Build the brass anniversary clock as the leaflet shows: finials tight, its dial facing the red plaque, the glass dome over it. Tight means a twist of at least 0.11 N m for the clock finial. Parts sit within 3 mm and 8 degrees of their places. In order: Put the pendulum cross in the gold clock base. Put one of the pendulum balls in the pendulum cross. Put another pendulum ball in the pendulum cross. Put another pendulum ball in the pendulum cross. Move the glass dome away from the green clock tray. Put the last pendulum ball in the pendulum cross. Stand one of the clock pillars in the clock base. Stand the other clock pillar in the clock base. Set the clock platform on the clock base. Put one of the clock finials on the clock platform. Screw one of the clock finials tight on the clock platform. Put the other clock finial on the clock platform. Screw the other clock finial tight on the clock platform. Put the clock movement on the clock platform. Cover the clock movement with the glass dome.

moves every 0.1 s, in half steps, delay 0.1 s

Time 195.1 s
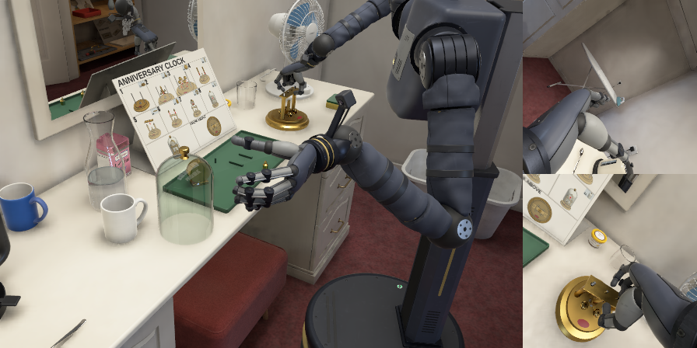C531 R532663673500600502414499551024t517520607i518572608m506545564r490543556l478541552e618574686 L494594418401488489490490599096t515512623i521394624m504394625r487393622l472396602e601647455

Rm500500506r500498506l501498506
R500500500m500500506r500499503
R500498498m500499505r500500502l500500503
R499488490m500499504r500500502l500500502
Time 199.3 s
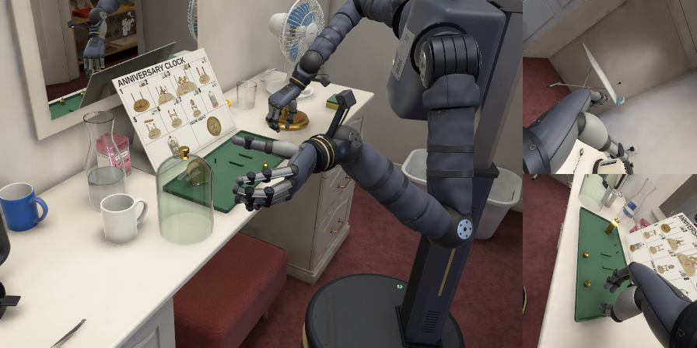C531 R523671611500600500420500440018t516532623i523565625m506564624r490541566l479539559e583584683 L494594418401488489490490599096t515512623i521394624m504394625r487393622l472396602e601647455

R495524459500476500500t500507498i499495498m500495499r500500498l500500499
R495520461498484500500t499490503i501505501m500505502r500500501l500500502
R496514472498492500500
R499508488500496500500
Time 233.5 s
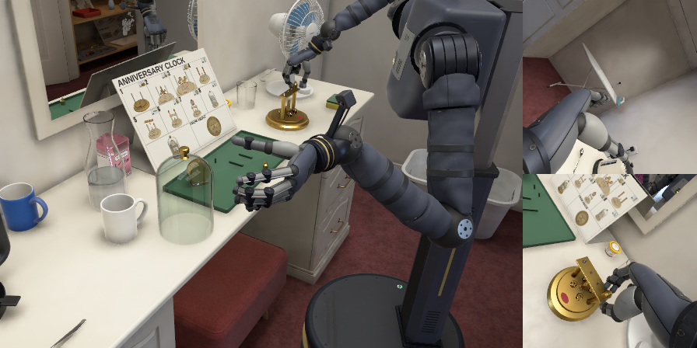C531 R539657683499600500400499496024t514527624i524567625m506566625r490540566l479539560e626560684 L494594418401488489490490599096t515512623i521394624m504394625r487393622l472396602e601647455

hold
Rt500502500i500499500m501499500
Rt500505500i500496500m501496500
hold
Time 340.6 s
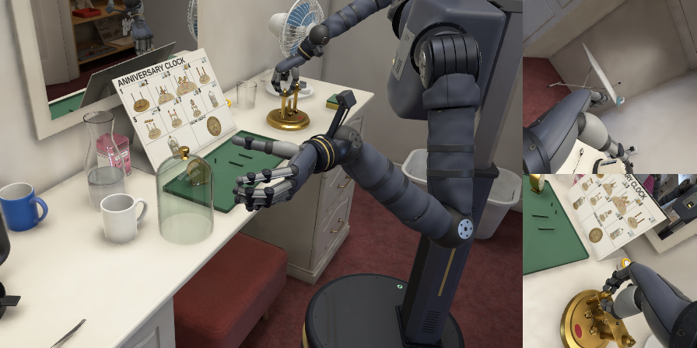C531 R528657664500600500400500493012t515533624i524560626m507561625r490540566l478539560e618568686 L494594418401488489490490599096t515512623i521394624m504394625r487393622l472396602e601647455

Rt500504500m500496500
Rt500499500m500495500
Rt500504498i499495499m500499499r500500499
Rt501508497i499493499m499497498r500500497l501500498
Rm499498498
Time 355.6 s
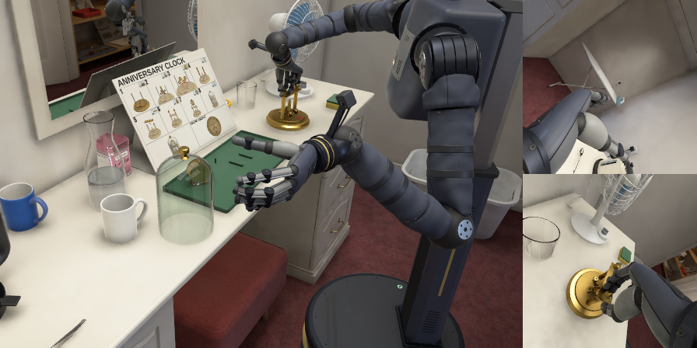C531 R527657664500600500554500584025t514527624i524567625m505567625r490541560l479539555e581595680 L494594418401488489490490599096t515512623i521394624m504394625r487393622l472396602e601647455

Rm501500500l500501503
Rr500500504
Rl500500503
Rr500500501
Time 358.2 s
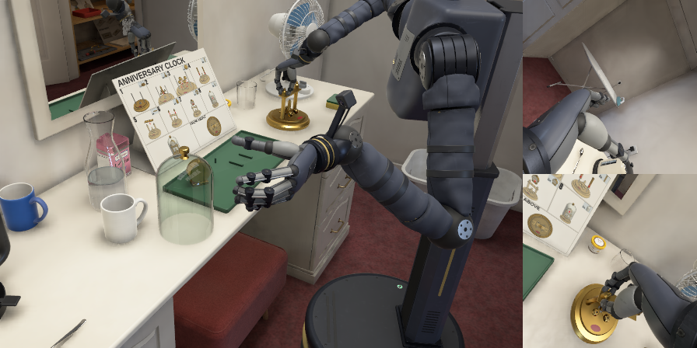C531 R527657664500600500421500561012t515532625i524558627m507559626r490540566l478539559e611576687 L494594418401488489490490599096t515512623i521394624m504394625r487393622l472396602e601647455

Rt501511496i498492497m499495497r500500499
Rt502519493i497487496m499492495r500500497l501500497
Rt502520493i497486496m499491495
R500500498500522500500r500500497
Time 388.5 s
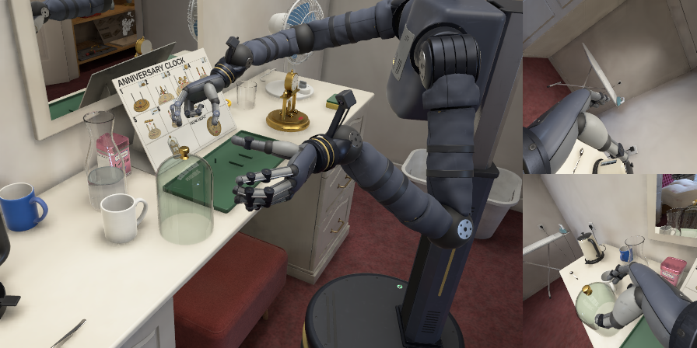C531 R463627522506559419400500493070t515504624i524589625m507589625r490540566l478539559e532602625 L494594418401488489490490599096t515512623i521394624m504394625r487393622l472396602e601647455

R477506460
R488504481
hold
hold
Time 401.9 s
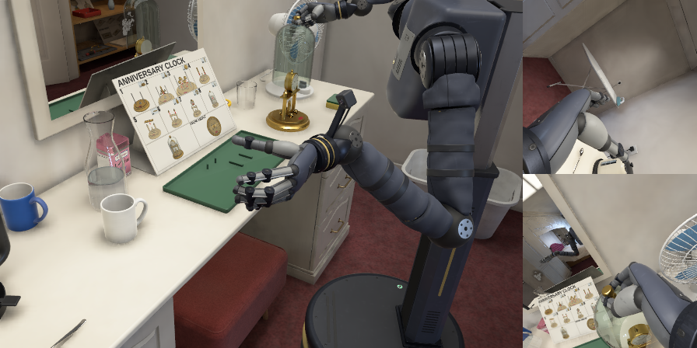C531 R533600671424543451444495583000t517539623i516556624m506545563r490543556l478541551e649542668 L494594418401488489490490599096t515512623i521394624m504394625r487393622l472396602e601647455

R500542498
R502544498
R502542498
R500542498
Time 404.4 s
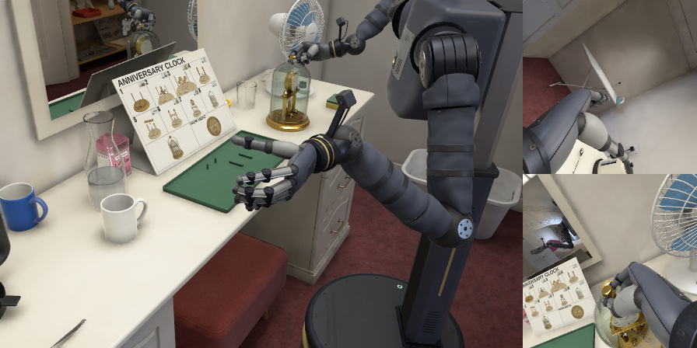C531 R532632670424543451444494583000t517539623i516556624m506545563r490543556l478541551e633555681 L494594418401488489490490599096t515512623i521394624m504394625r487393622l472396602e601647455

R502502498
hold
hold
R500502500
Rt497523489
R500498500
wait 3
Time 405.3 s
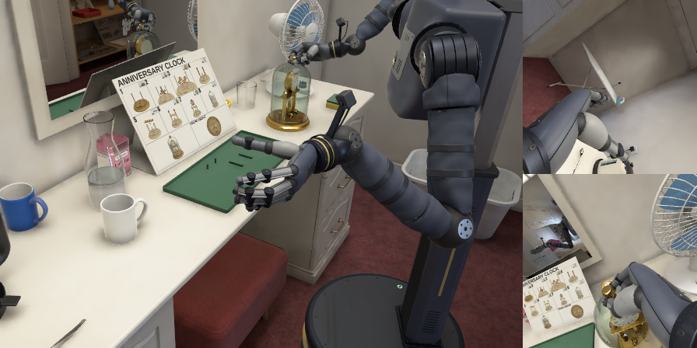C531 R532632670424544451444495583000t517539623i517556624m506545563r490543556l478541551e633555680 L494594418401488489490490599096t515512623i521394624m504394625r487393622l472396602e601647455

R500498500500500500500
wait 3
Rt497522490i504476488
Rt498511496i502488495
Rt500499500i499500500
Rt500498500i500501500
Rt500497500i500502500
R500500498t500497500i500503500
Rt499490500i499510500m500499503r500498502l501499502
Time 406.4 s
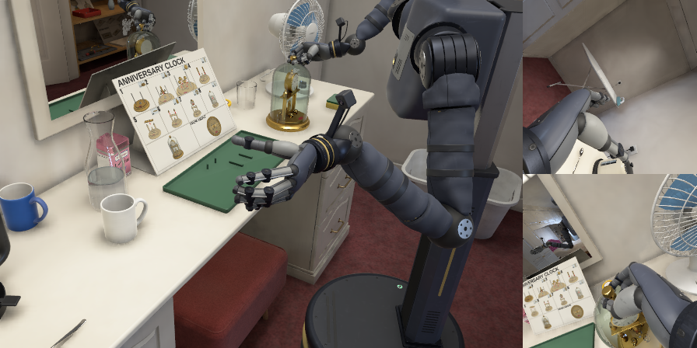C531 R532632670424544451444494583002t517535623i516559624m506545563r490543556l478541551e633555680 L494594418401488489490490599096t515512623i521394624m504394625r487393622l472396602e601647455

Rt499479501i499521501r500497504l500499503
Rt499483501i499518501m500499507r500498507l501497504
Ri499510501m500500506l501499505
Ri500501500m500500506r500500504
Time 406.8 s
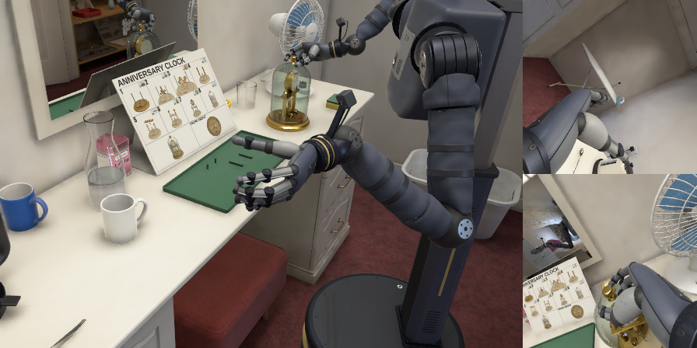C531 R532632670424544451444495583029t516517624i515578625m506544569r490540562l478539555e633555680 L494594418401488489490490599096t515512623i521394624m504394625r487393622l472396602e601647455

Rm500500504r500500503l500500503
Rm500500503r500500504l500500502
R506494504r500500504l500500502
R513482509m500500501r500500504
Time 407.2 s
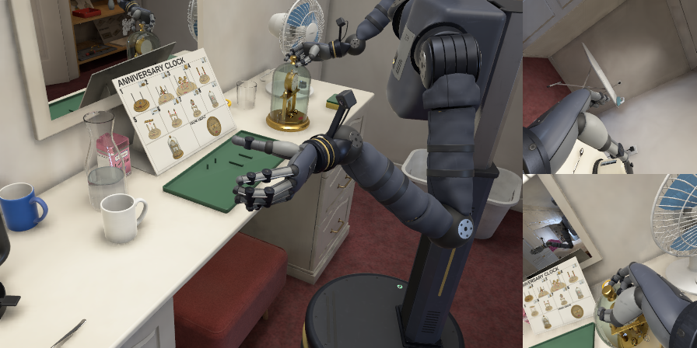C531 R533632670424544451444495583029t515516624i515577625m506544574r490540566l478539559e634555680 L494594418401488489490490599096t515512623i521394624m504394625r487393622l472396602e601647455

R525468516r500500501
R536456523r500500499
R550450530r500500498
R563448539
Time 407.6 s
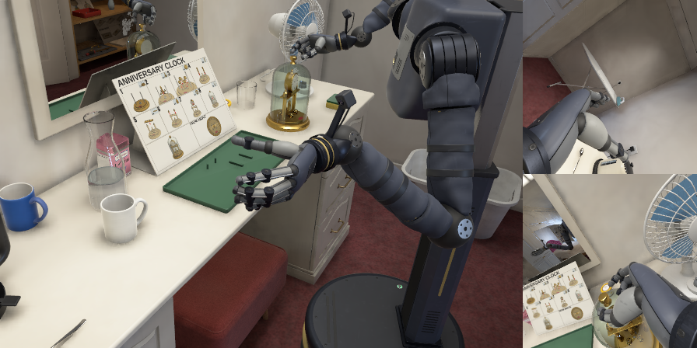C531 R540623675424544452444495583029t515516624i515577625m506544574r490540567l478539559e641546674 L494594418401488489490490599096t515512623i521394624m504394625r487393622l472396602e601647455

R567452542
R563460541
R553470535
R544480530
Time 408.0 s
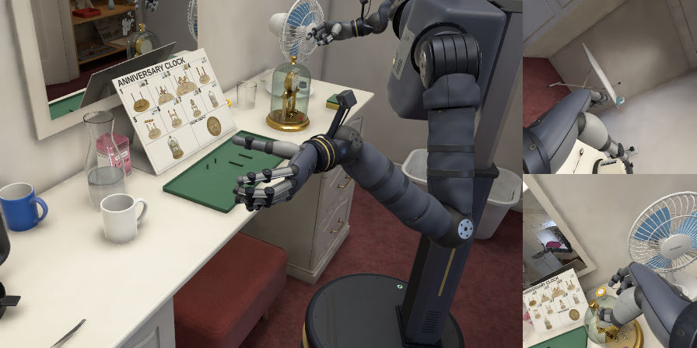C531 R554614684424544452444494583029t516516624i515577625m506544574r490540566l478539559e646534666 L494594418401488489490490599096t515512623i521394624m504394625r487393622l472396602e601647455

R529488518
R511494509
hold
hold
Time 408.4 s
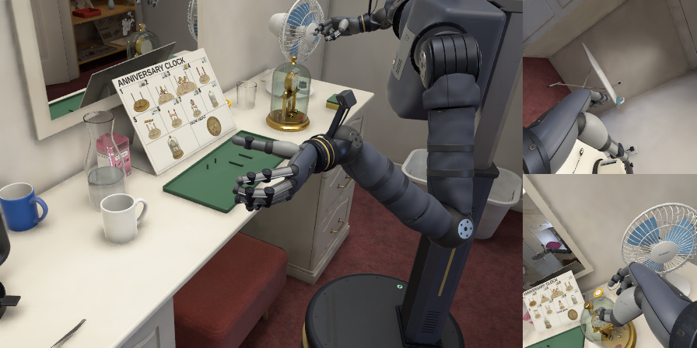C531 R558613686424544451444495583029t516516624i515577625m506544574r490540566l478539559e646532664 L494594418401488489490490599096t515512623i521394624m504394625r487393622l472396602e601647455

hold
hold
hold
R500502500
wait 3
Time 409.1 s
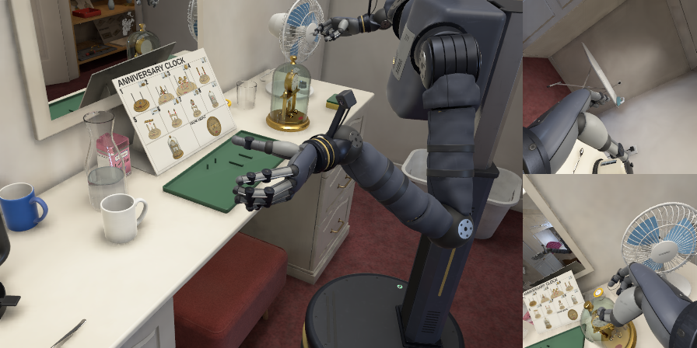C531 R558613686424544451444495583029t516516624i515577625m506544574r490540566l478539559e646532664 L494594418401488489490490599096t515512623i521394624m504394625r487393622l472396602e601647455

hold
hold
hold
hold
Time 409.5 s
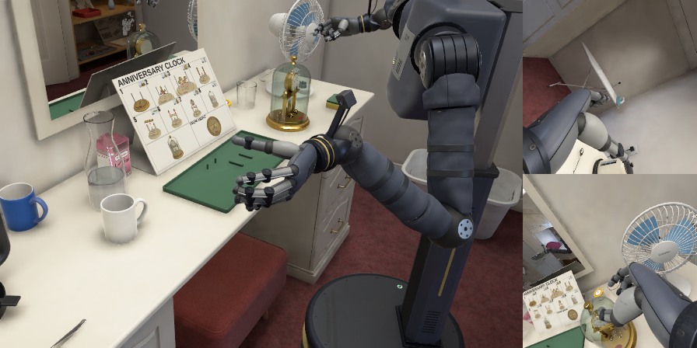C531 R558613686424544451444495583029t516516624i515577625m506544574r490540566l478539559e646532664 L494594418401488489490490599096t515512623i521394624m504394625r487393622l472396602e601647455

hold
hold
hold
hold
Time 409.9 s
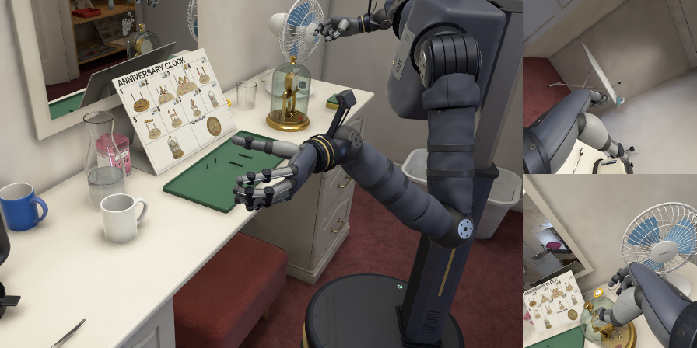C531 R558613686424544451444495583029t516516624i515577625m506544574r490540566l478539559e646532664 L494594418401488489490490599096t515512623i521394624m504394625r487393622l472396602e601647455

done
